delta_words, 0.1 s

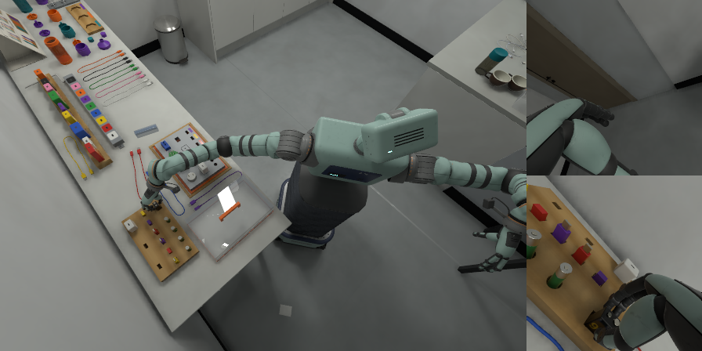R -387 970 326, 0 100 0, -74 0 -67, 22, tips 13 21 105, 20 55 105, 6 56 105. L 698 713 115, 0 100 0, 18 0 98, 81, tips 13 10 103, 18 -89 104, 3 -90 105. Base. Camera 1019, 5 90 44, 100 -6 0

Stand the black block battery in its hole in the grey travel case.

R down 1 close 9t500505500i500495500m500495500 B500500500
